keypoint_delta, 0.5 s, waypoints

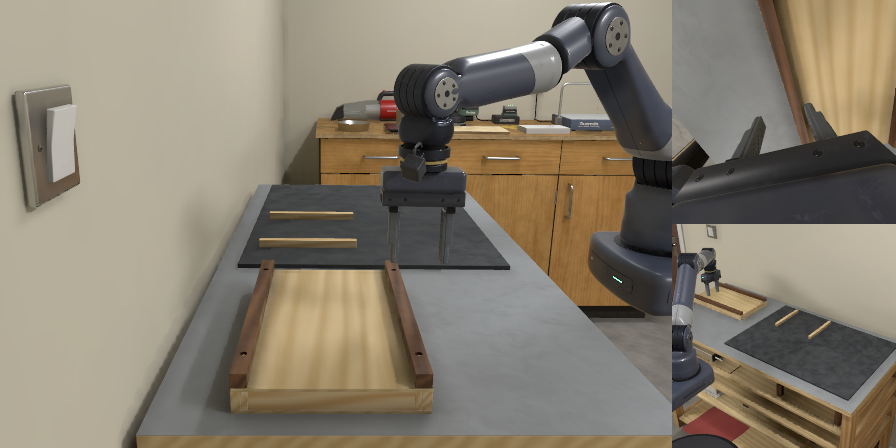R 119 280 851, -1 100 0, -100 -1 -1, 58. Base. Camera 409, 0 27 96, 100 -1 0

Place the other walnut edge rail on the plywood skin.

R548448500554499502451500501 B500500500
